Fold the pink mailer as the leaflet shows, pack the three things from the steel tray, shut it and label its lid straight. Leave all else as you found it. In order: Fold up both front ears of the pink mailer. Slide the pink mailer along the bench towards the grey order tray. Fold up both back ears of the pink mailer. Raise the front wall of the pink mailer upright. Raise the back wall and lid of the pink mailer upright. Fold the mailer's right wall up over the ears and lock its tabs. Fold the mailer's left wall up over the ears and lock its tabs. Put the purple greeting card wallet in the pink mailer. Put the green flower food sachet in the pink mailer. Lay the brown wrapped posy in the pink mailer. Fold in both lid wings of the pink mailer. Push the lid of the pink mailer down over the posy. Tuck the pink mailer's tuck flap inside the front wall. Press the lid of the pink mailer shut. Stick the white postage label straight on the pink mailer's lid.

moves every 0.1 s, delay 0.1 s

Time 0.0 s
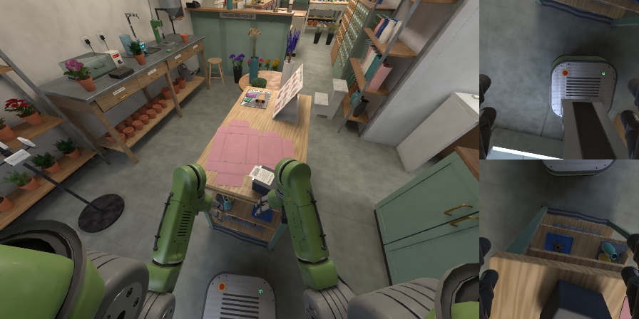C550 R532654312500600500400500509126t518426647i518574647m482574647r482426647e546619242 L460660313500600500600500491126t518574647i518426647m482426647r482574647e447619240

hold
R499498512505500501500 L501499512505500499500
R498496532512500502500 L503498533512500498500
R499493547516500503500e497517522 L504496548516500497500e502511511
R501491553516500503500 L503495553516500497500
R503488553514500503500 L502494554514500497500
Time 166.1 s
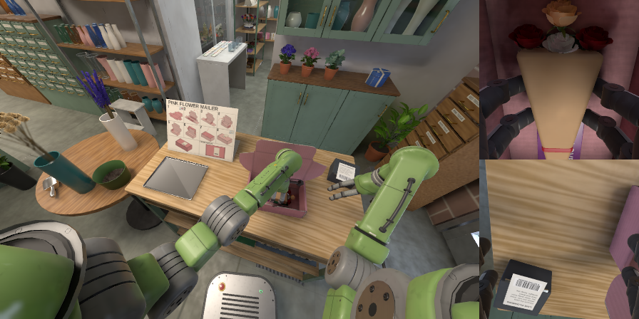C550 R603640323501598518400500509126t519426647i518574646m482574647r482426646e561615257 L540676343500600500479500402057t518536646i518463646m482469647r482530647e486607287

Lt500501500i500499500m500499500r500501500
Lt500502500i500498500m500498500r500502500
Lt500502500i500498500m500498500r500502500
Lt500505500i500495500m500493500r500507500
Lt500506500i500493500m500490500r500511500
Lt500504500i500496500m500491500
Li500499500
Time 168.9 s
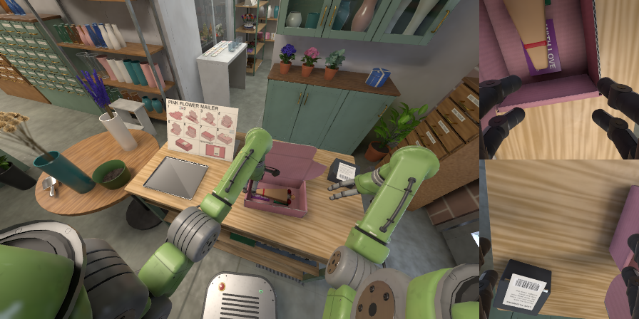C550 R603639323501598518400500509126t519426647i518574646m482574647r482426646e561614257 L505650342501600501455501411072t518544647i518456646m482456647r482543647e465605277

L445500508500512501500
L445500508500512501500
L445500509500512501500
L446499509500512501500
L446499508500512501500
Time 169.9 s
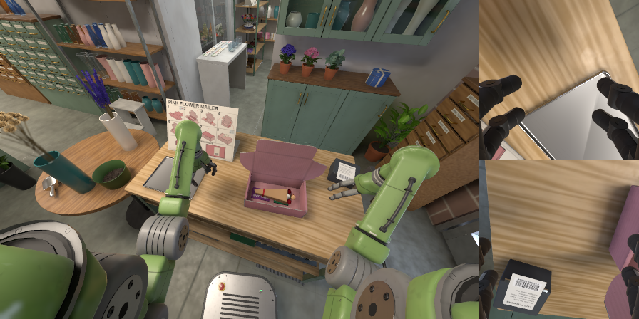C550 R603639323501598518400500509126t519426647i518574646m482574647r482426646e562615257 L453650351501600500423500436072t518544647i518456646m482456647r482543647e450609277

hold
hold
hold
L500500499
L501500499
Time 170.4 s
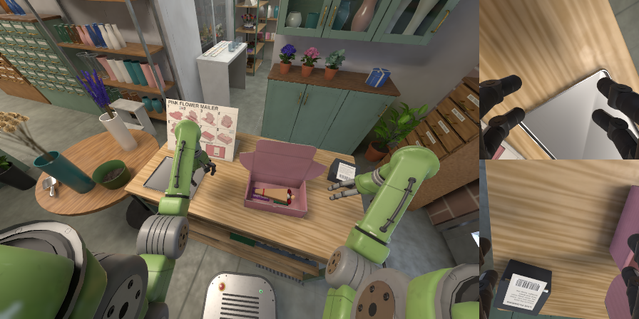C550 R603640323501598518400500509126t519426647i518574646m482574647r482426646e561615257 L453650351500600500423500436072t518544647i518456646m482456647r482543647e449609277

hold
hold
hold
B497497497
B490487487
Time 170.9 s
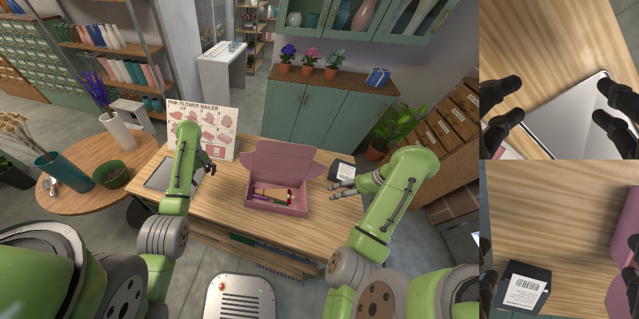C550 R603640323501598518400500509126t519426647i518574646m482574647r482426646e562615257 L454650351500600500423500436072t518544647i518456646m482456647r482543647e450609277

B480475475
B473467467
B472466466
B478472473
B489485486
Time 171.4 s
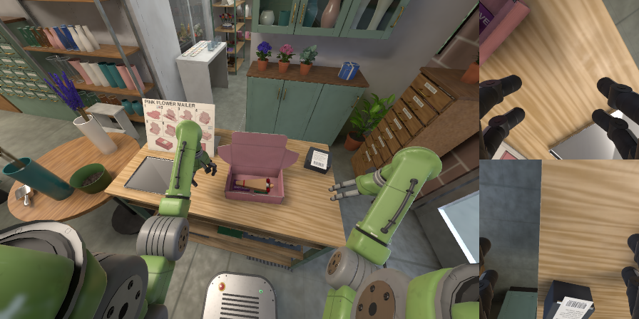C549 R602640323500598518400499509126t519426647i518574647m482574647r482426646e558615259 L453649352499600501423500436072t518544646i518456646m482456647r482543647e447609279

hold
hold
hold
hold
hold
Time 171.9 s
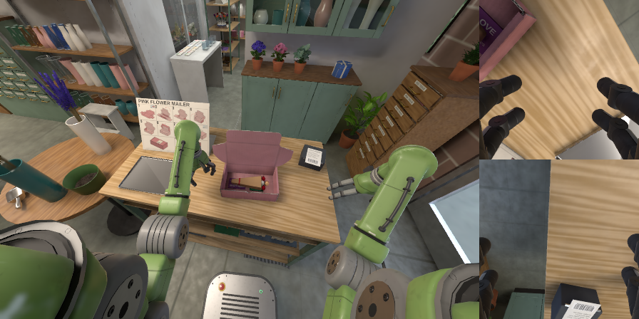C550 R604639322502599517400500509126t519426647i518574647m482574647r482426646e564614255 L455651350500600499423500436072t518544647i518456646m482456647r482543647e452609275

hold
hold
hold
hold
hold
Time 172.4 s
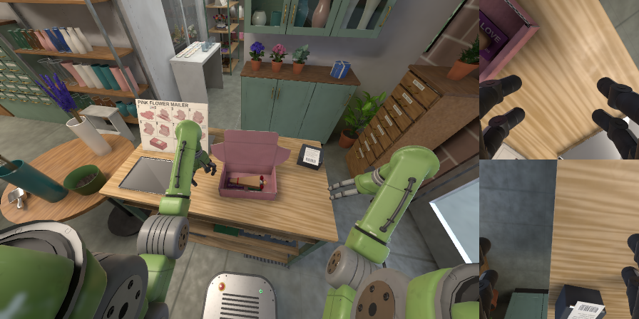C550 R603640323501598518400500509126t519426647i518574647m482574647r482426646e561615258 L453650351500600500423500436072t518544647i518456646m482456647r482543647e449609278

R499496499e500497500 L499496499e500497500
R501488497e500489500 L501487497e500489500
R501480497e500481500 L501480497e500481500
R500477498e500478501 L500477498e500478501
R499477499e500478501 L499478499e500478501
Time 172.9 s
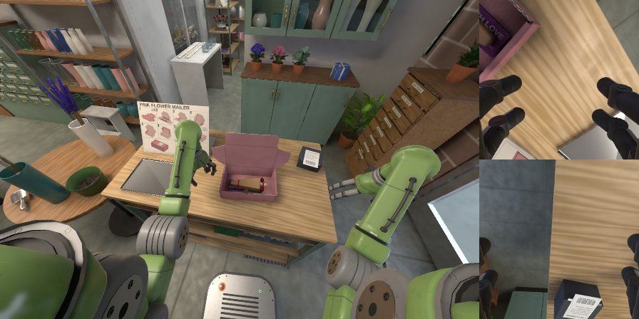C550 R603639323501598518400500509126t519426647i518574647m482574647r482426646e561614258 L453650351500600500423500436072t518544647i518456646m482456647r482543647e449609277

R499482500e500482501 L499482500e500482501
R499490500 L499491500e500490501
hold
hold
hold
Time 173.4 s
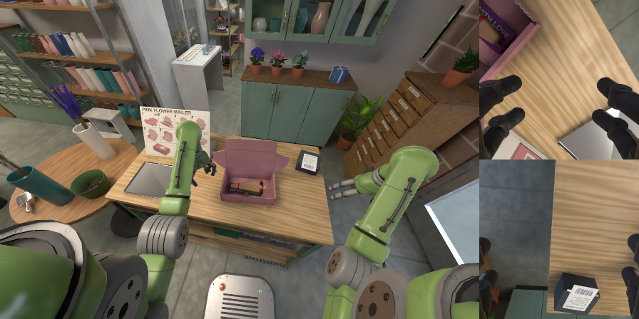C550 R603640323501598518400500509126t519426647i518574647m482574647r482426646e561615257 L454650351500600500423500436072t518544647i518456646m482456647r482543647e450609277

hold
R491501505501495500500t500501500i500499500m500499500r500502500 L499499500501508500500t500499500i500501500m500501500r500499500
R482504512501490500500t500507500i500493500m500493500r500507500 L498499503503515500500t500493500i500507500m500507500r500493500
R479505516501488500500t500512500i500488500m500488500r500512500 L498499504503518500500t500488500i500512500m500512500r500488500
R479504516501488499500t500511500i500489500m500489500r500512500 L497500504503518500500t500488500i500512500m500512500r500488500
R480505516501487499500t500509500i500489500m500489500r500512500 L497500504503518500500t500488500i500512500m500512500r500488500
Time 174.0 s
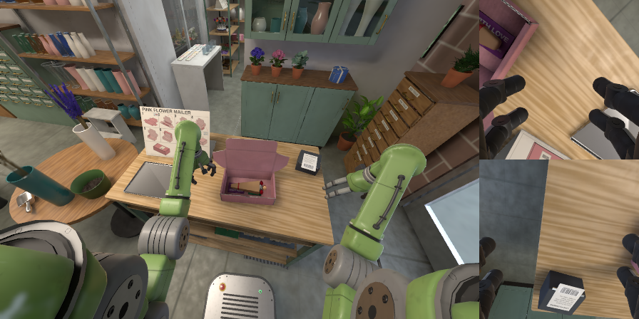C550 R596642328499598519400500495113t519436647i518565647m482564647r482436647e560617260 L453650353500600504411502454055t518535647i518464646m482464647r482536647e449612277

R480505515501488500500t500506500i500489500m500489500r500512500 L498499504503518500500t500497499i500504499m500505499r500495499
R480504515501488500500t500505500i500489500m500489500r500512500e497499507 L498499503503518500500t500487497i500518496m500519495r500481495
R480504514501488500500t500505500i500489500m500489500r500512500e496496504 L498499503503518500500t500497500i500503500m500504500r500496500
R480504515501488500500t500507500i500489500m500489500r500512500 L498499504503518500500t500494499i500509498m500509498r500491498
R479505515501488500500t500508500i500489500m500489500r500512500 L497499504503518500500t500503502i500496502m500495502r500505502
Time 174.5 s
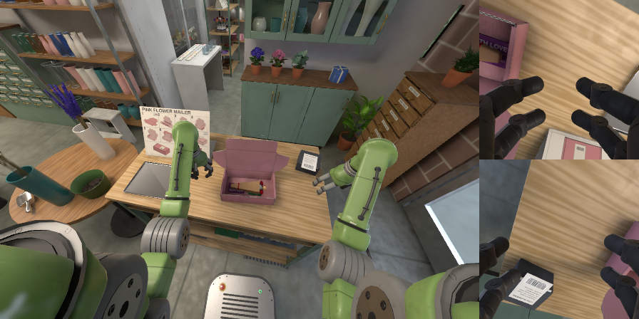C550 R585644337495598519404501472086t519446647i518548647m482548647r482454647e558617263 L452650355502600509401503487029t518523645i518478645m482479645r482520645e449615278

R479505515501488500500t500509500i500488500m500489500r500512500e497500508 L498499504503518500500t500502501
R480505515501488500500t500509500i500488500m500488500r500512500e497499508 L498499504503518500500
R480504515502488500500t500509500i500488500m500488500r500512500 L498500503503518500500e498501501
R480504515502488500500t500509500i500489500m500488500r500505500 L498500503503518500500
R481504515501488500500t500511500i500494500m500494500r500505500 L498499504503518500500
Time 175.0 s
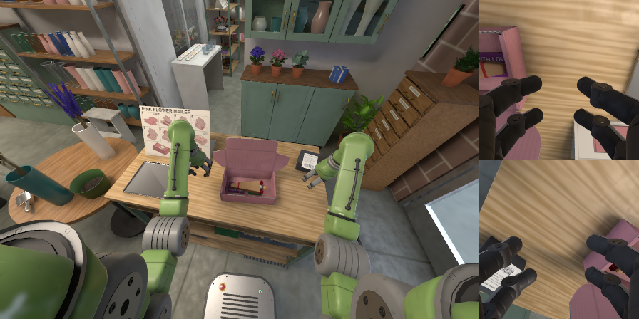C550 R575646345492598519412502453058t519458647i518533647m482533647r482470647e557616266 L451649358506599512402503518033t518525646i518475646m482476646r482524646e448617279

R483504514501488500500t500512500i500495500m500496500 L498499504503518500500
R486503514501488500500t500503499i500495499m500495499r500505499 L498499504503518500500
R489502513501488500500t500511497i500481494m500481494r500519494 L498500504503518500500
R492501512500488500500t500505500i500499500m500499500r500501500 L498499504503518500500
R495499511500488500500t500510498i500491497m500491497r500510497 L498499504503518500500
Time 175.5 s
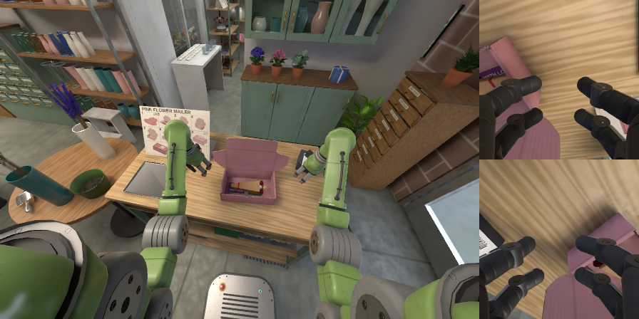C550 R566649354487598517427502432026t518474645i518516644m482516644r482483644e556616275 L450649361511598515416501553033t518525646i518475646m482476646r482524646e446619281

R498498511500488500500t500499501i500509502m500509502r500491502 L498499504503518500500
R500498510500488500500i500507502r500493502 L498498505503518500500
R500498510499488499500m500508502 L499499507502518501500
R500497510499488499500 L500498510501518501500
R501497511500488500500 L501498512500518500500
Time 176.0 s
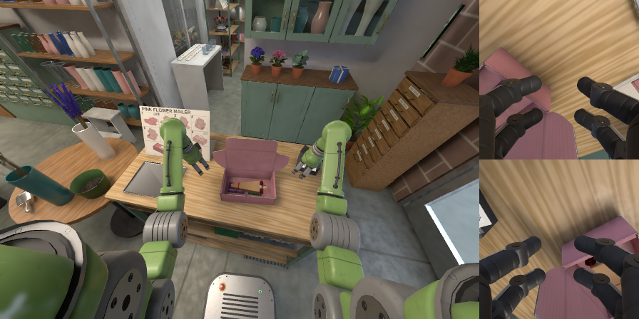C550 R565648361485598512444502417032t519475646i518524647m482524646r482476647e558613283 L450649365515598514439498579033t518525646i518475646m482476646r482524646e445618286

R501498511500488500500 L502497514500518500500
R500498510500488499500 L502497515500518501500
R500497510500488499500 L503497516500518501500
R501497510500488500500 L502496516499518501500
R501498510499488500500 L502496515499518501500
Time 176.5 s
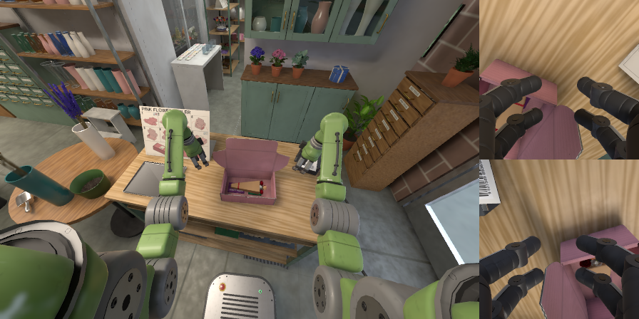C550 R565648367483598507465501406033t519475646i518524647m482524646r482476647e559609291 L451648373518598507469499595033t518525646i518475646m482476646r482524646e444613298

R501498509499488499500 L503497515500518501500
R500497509500488499500 L503497515500517501500
R500497510500488499500 L502496515499517501500
R500498509500489500500 L502496514500517501500
R499498505500493500500 L501497508500511500500
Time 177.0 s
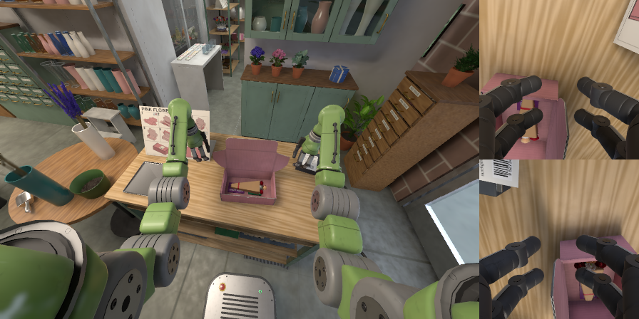C550 R566647373483598502487499401033t519475646i518524647m482524646r482476647e560604299 L452647382518598499503501600033t518525646i518475646m482476646r482524646e445606309

hold
L500499498501500500500
hold
hold
hold
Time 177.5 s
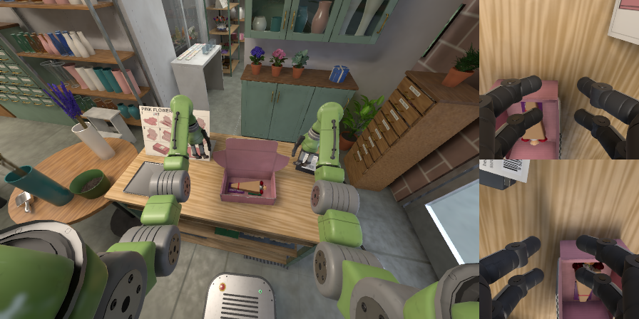C550 R566647373483598501491500400033t519475646i518524647m482524646r482476647e560604299 L452647384517598498509500600033t518525646i518475646m482476646r482524646e445606310

hold
R501500499 L501499499
L501499499
R501499498
hold
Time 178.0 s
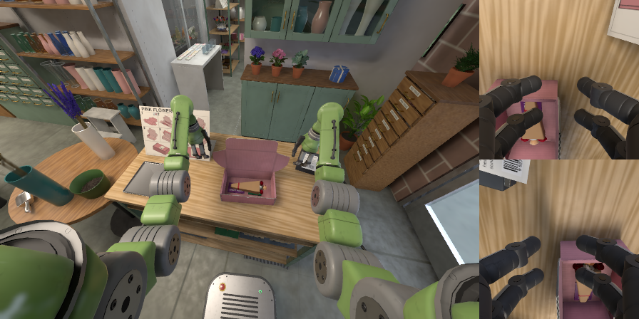C550 R566647373483598501491499400033t519475646i518524647m482524646r482476647e560604299 L453647384517598498509500600033t518525646i518475646m482476646r482524646e445606310

hold
hold
R488500500 L511500498
R477501502499500500500 L523501497499500500500
R473501502 L527501497
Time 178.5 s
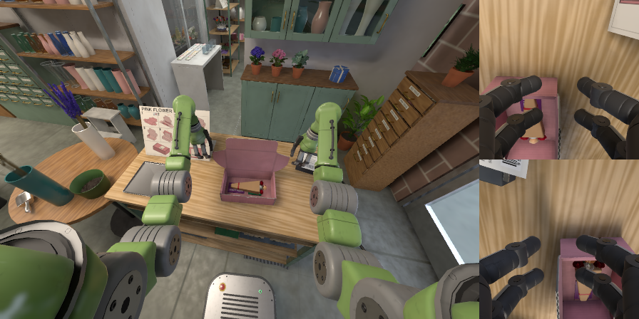C550 R561647374483598500491499400033t519475646i518524647m482524646r482476647e558604300 L458647383517598497509501600033t518525646i518475646m482476646r482524646e447606310

R473501502499500500500 L527501497499500500500
R473501502499500500500 L526501497498500500500
R474501502499500500500 L525501497
R484501501 L516501498
R495500499 L505500498500501500500
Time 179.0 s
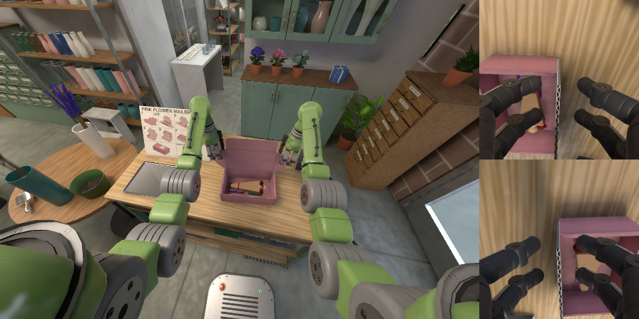C550 R548648376483599498491497400033t519475646i518524647m482524646r482476647e552603301 L470648383517598495509503600033t518525646i518475646m482476646r482524646e453605311

hold
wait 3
L499499498
R500498498 L499498498
hold
hold
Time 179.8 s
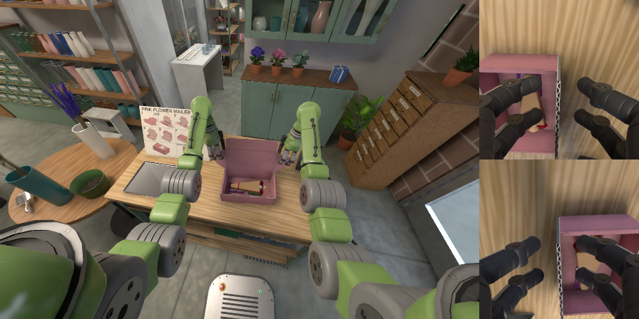C550 R548648376483599499491497400033t519475646i518524647m482524646r482476647e552603301 L470648383517598495510503599033t518525646i518475646m482476646r482524646e453605311

hold
Rt500504500i500494500m500495500r500505500 Lt500495500i500505500m500504500r500495500
hold
Rt500505500i500494500r500505500 Lt500495500i500505500m500505500
Rt500504500i500494500m500495500r500505500 Lt500495500i500505500m500505500r500495500
Rt500504500i500494500m500495500r500505500 Lt500495500i500505500m500504500r500495500
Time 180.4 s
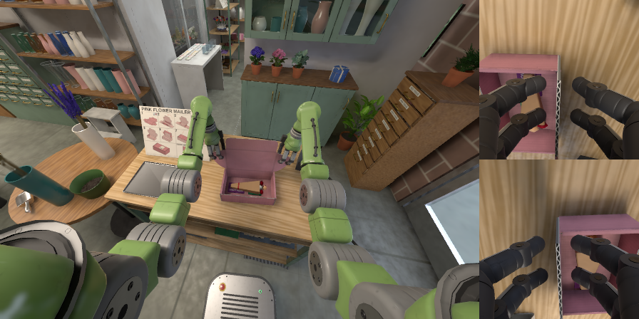C550 R548648376483598499491497400021t519481646i518518647m482519646r482481647e552603301 L470648383517598495510503599022t518518646i518481647m482481646r482519646e453605311

Rt500504500i500494500r500505500 Lt500495500i500505500m500504500
Rt500504500i500494500m500495500r500506500 Lt500495500i500505500m500505500r500495500
Rt500504500i500494500m500495500r500506500 Lt500495500i500505500r500495500
Rt500504500i500494499m500495500r500506499 Lt500495500i500505500m500505500r500495500
Rt500504500i500494499m500495500r500506499 Lt500495500i500505500m500505500r500495500
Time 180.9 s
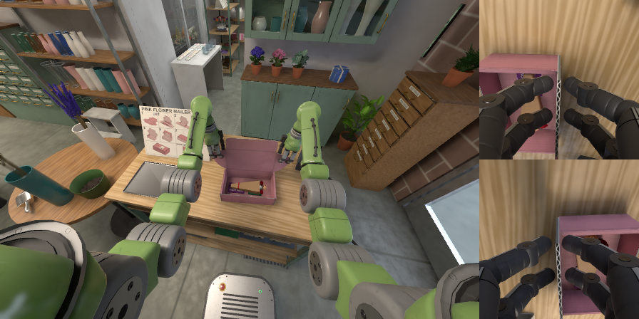C550 R548648376483598499491497400006t519487646i518509647m482512647r482489647e552603301 L470648383517598495510503599006t518510646i518488647m482487646r482512647e453605311

Rt500504500i500495500m500495500r500505500 Lt500495500i500505500m500505500r500495500
Rt500504500i500500499m500495500r500504500 Lt500495500i500505500m500505500r500495500
Rt500504500i500501500m500495500r500499500 Lt501500500i500501500m500505500r500495500
Rt500502499i500494498m500495498r500505498 Lt500494497i500509496m500508496r500492496
Rt500508496i500483493m500486493r500515493 Lt500488493i500518490m500517491r500484491
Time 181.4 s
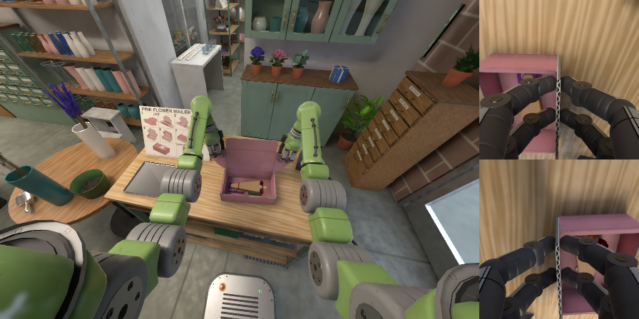C550 R548648376483598499491497400001t519491647i518508647m482508647r482491647e552603301 L470648383517598495510503599000t519507647i518491647m482491647r482507647e453605311

Rt500513493i500475487m500478488r500524488 Lt500483490i500525486m500523486r500477486
Rt500516492i500475486m500477487r500526486 Lt500484491r500478487
Rr500525486 Li500523487m500522488r500479488
hold
hold
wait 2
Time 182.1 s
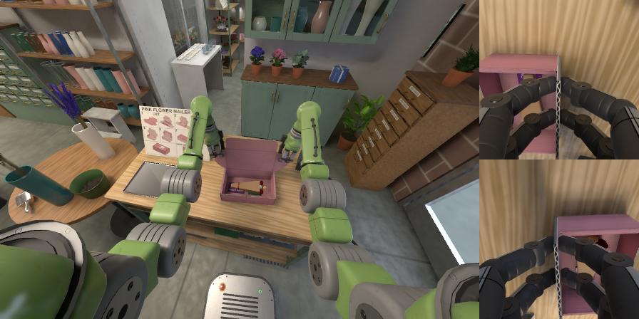C550 R548648376483598499491497400000t518492646i518505646m482506646r482493646e552603301 L470648383517598495510503599000t519505646i518492646m482493646r482506646e453605311

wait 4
R499499495501508500500 L500499494501492500500
R498500492501516500500 L500500491502484500500
R498500490502518500500 L500500490502481500500
R498501490502519500500 L501500490502481500500
R497501491502519500500 L501500491501481500500
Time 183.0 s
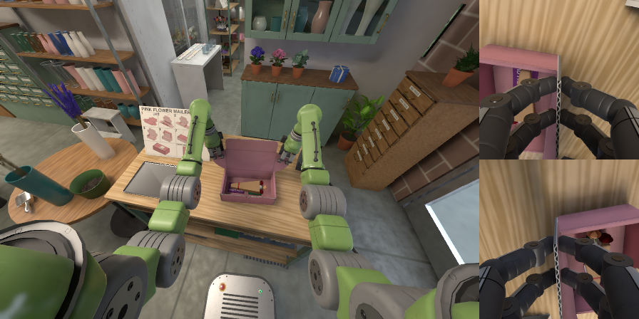C550 R548648373483598505470499405000t518492646i518505646m482507646r482493646e552607295 L470648380517598501488501599000t519506646i518493646m482492646r482506646e453610304

R497501492501519500500e497511489 L502501492501481500500e500502495
R496501493501519500500e499506496 L503501492501481500500e501509489
R496501493501519500500e496507488 L503501492502481499500
R496501492502519501500e496508487 L503501492502481499500
R495501492502518501500i500477488m500477487r500523487e496508489 L503501491501481499500
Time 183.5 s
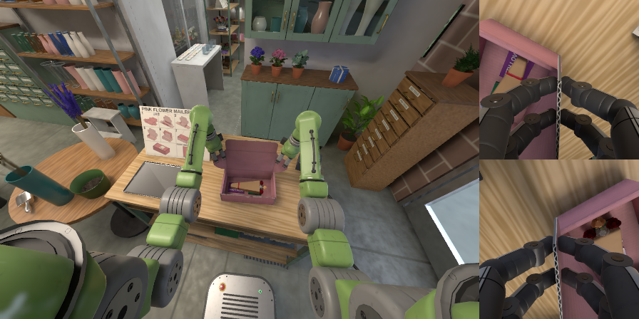C550 R547649370487598513438502421000t518492646i518505646m482507646r482494646e550612288 L471649377516598511454498589000t519506646i518493646m482492646r482506645e454614297

R495501493502518501500e496508489 L504501492501481499500
R495502493502519501500 L504501492502482499500
R494502493503519501500 L505501492503482498500
R494502493503519501500 L505502492503482498500
R494502493503518501500 L505502492503481498500
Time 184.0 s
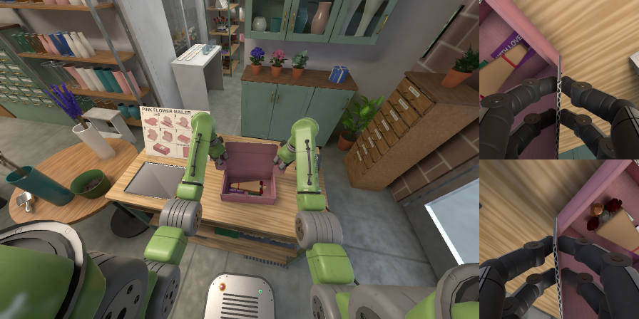C550 R544649367492597521415504448000t518492646i518505646m482507646r482494646e547617281 L473649373513597520426496567000t519506646i518493646m482493646r482506646e455619290

R494502494504518502500 L505502492503481498500
R494503494505518502500 L506502492504482498500
R494504493506518502500 L506503491505483497500
R494504492506517503500 L505504491506483496500
R494504492507517503500 L505504491506483496500
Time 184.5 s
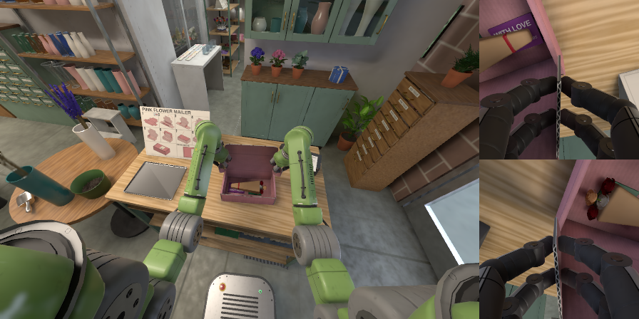C550 R541651364497595532402504479000t518492646i518505647m482507646r482494646e545622272 L475650370508595531408496538000t519506646i518493646m482493646r482506646e456624280

R494505492508517503500 L506505491507483496500
R494506491509516503500 L505506490508484496500
R494507490511515503500 L505507489510486495500
R494509489513513503500 L504509488512487495500
R495511488514511502500 L503511487513489495500
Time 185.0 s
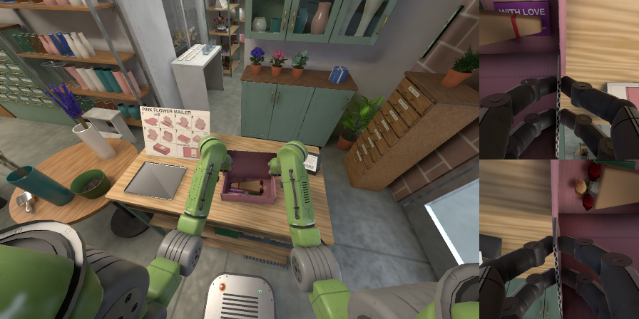C550 R538653360504588547400499509000t518492646i518505647m482507646r482493646e544629258 L477653365504588547400500509000t518506646i518493646m482493646r482506646e454631267

R496512488516508502500 L502513487515492495500
R497514487518505501500 L501515486517495496500
R498516486519502499500 L500516486518498497500
R499517487519500498500 L499518487519500498500
R499518488519500498500 L499518488519501499500
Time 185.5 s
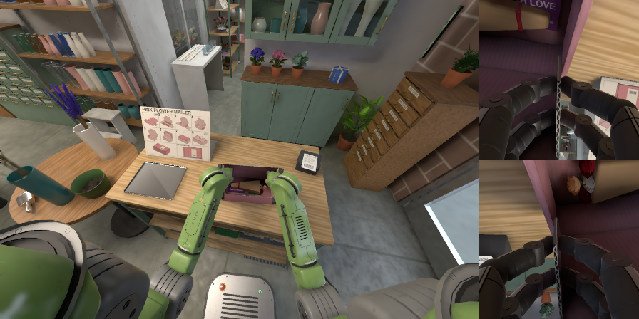C550 R537659354508570571402493519000t518492646i518505647m482507646r482494646e547638235 L478659359504570571400507499000t518506646i518493646m482493646r482506646e447640244

R500518490519499497500 L498519489519501500500
R500517491518497495500 L498519491518503501500
R501514492514494492500 L497515493515506505500
R502510494509492490500 L496511495511507509500
R502505497505495493500 L498506497506505507500
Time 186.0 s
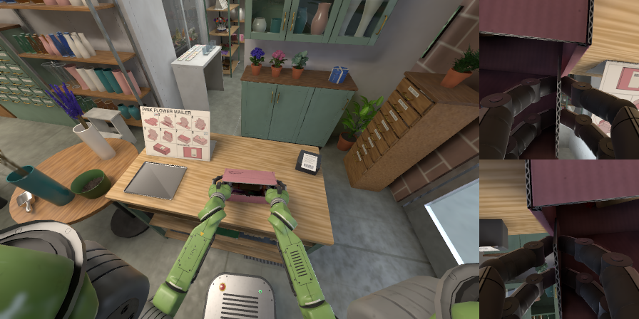C550 R537666350509547588401495513000t518492646i518505647m482506646r482493646e551640221 L477666356507547588400505505000t518506646i518493646m482493646r482506646e441642230

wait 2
L500501500
hold
Li501522489m501522488
R500500501
R500500502
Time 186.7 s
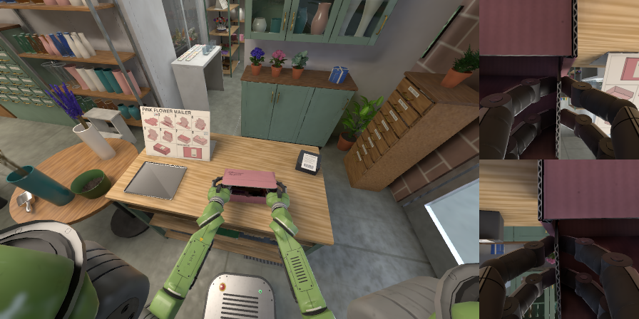C550 R537668349508543590400501508000t518492646i518505647m482506646r482493646e551641218 L476667355508542590400498510000t518506646i518493646m482493646r482506646e440642228

hold
R500500500
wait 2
Lt500492496i500512495m500512495r500489495
L500500501t500499500i500501500m500501500r500499500
Lt500501500i500499500m500499500r500501500
Lt500501500i500498500m500499500r500501500
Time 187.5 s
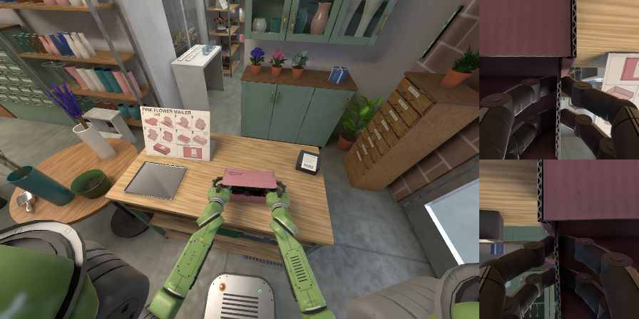C550 R538668350508543590400501508000t518492646i518505647m482506646r482493646e551641219 L476667355508543590400498510000t518507646i518492647m482492646r482507646e440642228

L501500502t500502499i500498499m500498499r500502499
Lt500502500i500498500m500498500r500502500
Lt500508500i500494500m500493500r500508500
L500499501
Li500495500
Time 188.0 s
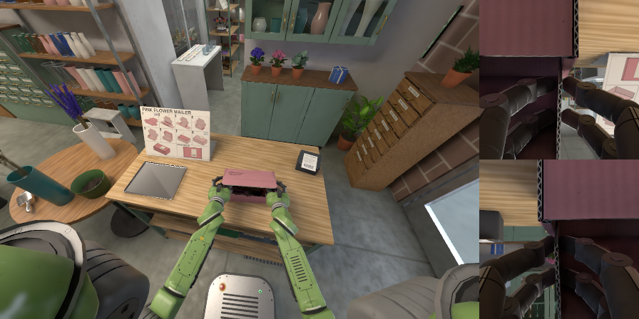C550 R538668350508543590400501508000t518492646i518505647m482506646r482493646e551641218 L477667356508543590400498510010t518513646i518487646m482487646r482512646e440642229

hold
L500500499
hold
L500498497
L499491482
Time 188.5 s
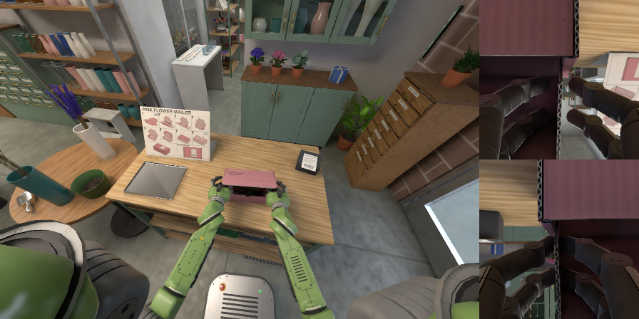C550 R538668350508543590400501508000t518492646i518505647m482506646r482493646e551641218 L477667355508542590400498510017t518516646i518484646m482484646r482516646e440642229

L496484468
L492483466498498500500
L487486472495497501500
L478492486491494503500
L472498499487492505500
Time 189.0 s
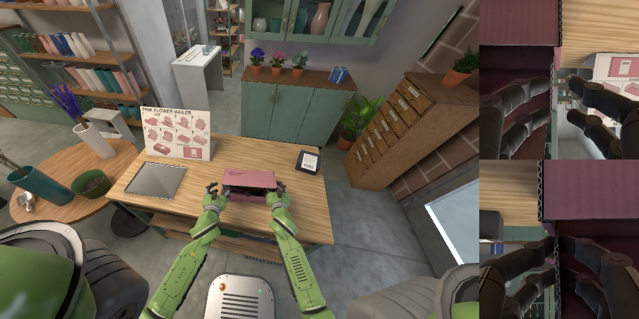C550 R538668350508543590400501508000t518492646i518505647m482506646r482493646e551641219 L472661342505548588400497507017t518516646i518484646m482483646r482516646e433637219

L474497508485493503500
L480493513484495499500e524505526
L488488519484497494500
L494483524485499491500
L496482526485500489500
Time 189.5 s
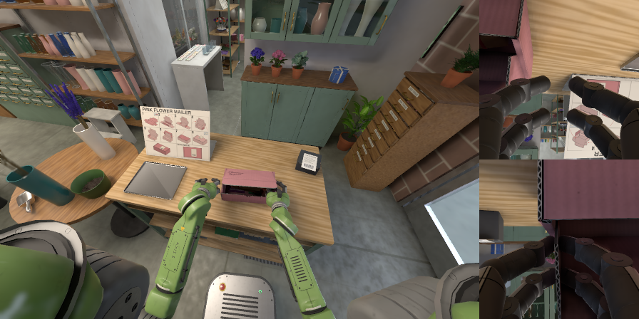C550 R538667350508543590400501508000t518492646i518505647m482506646r482493646e551641219 L461656349500572570400502498017t518516646i518484646m482483646r482516646e446638235

L498482525485500489500
L503485521485498489500
L508489517486496489500
L514494513487493490500
L519497510487490491500
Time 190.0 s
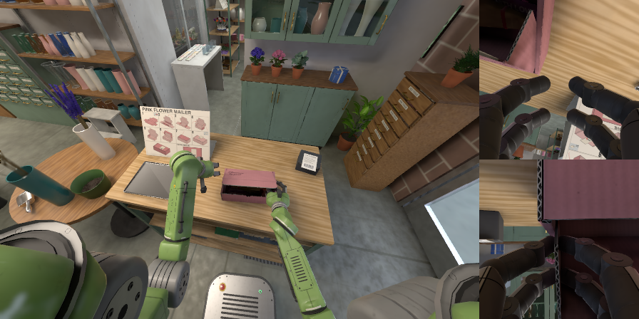C550 R538668350508543590400501508000t518492646i518505647m482506646r482493646e551641218 L464650359514586549403522489017t518516646i518484646m482483646r482516646e449630260

L521498509488489491500
L521498509488490490500
L520499509488490490500
Rt500516491i500476486m500478487 L520498509488489490500
L520498509488489490500
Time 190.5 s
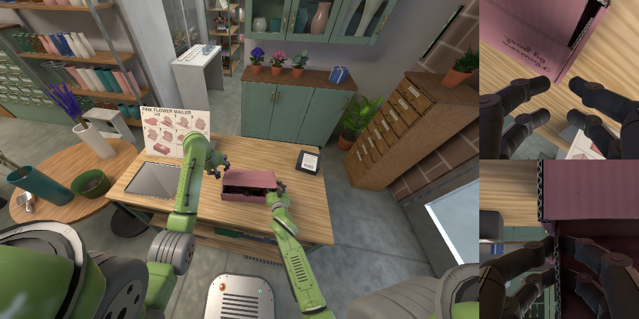C550 R538668350508543590400501508000t518492646i518505647m482506646r482493646e551641218 L475650364521592532413533464017t518516646i518484646m482483646r482516646e452622274

L520499508488490491500
L520499508489490491500
L520500507490490491500
L517503501493493494500
L515507495496497497500
